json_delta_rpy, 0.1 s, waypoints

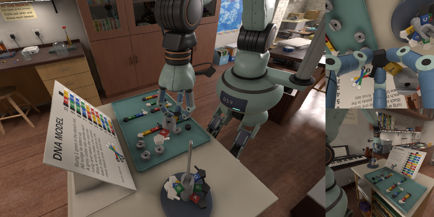R 499 41 237, 5 3 -100, 85 52 6, 19, tips 0 -18 146, 16 9 147, -14 8 145. Base. Camera 754 290 520, -51 -62 -60, -75 66 -5

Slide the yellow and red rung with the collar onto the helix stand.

{"arm": {"position": {"x": 17.9, "y": 69.8, "z": 47.8}, "rotation": {"roll": 0.7, "pitch": -0.1, "yaw": 7.7}, "grip": 0.03, "thumb": {"thumb_x": 1.0, "thumb_y": 11.0, "thumb_z": -5.0}, "index": {"index_x": -16.6, "index_y": -11.4, "index_z": -10.1}, "middle": {"middle_x": 14.0, "middle_y": -4.0, "middle_z": -7.0}}, "base": {"forward": 0.3, "left": -0.2, "turn_left": 0.0}}
